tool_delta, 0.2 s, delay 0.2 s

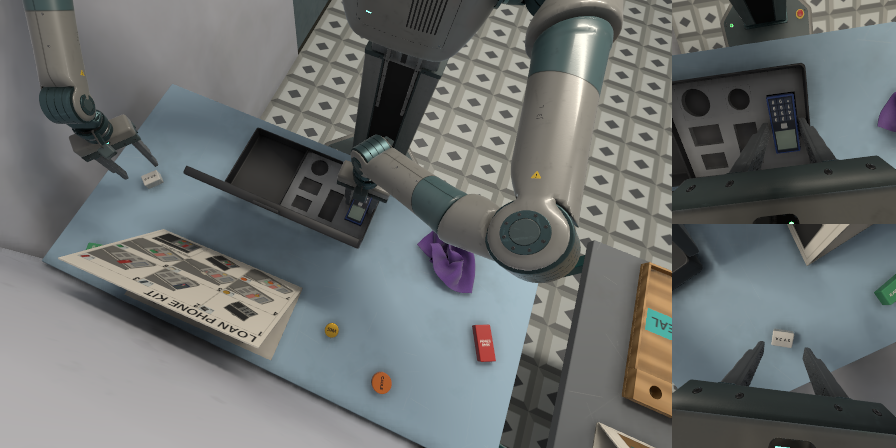R -510 828 431, 0 100 0, -87 0 -49, 72. L 91 862 345, 0 100 0, 92 0 -39, 55. Base. Camera 903, 3 95 31, 100 -3 0

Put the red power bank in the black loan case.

R500500500 L472556448500500492500 B500500500
